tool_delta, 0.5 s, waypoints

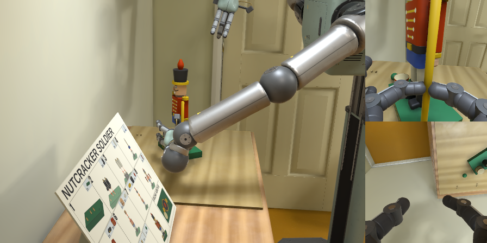R 147 204 1666, -24 97 4, -15 0 -99, 44, tips 0 -32 145, 23 103 129, 0 30 146, -23 102 130. L 5 483 1326, 8 0 100, 100 1 -8, 2, tips 0 12 128, 23 -78 145, 0 -8 130, -23 -77 145. Base. Camera 590, 1 32 95, 100 -2 0

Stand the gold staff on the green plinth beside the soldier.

R500500500500500500499t500500500i500500500m500500500r500501499 L486499501500499500498t500485490i500500500m500525480r500499500 B500500500
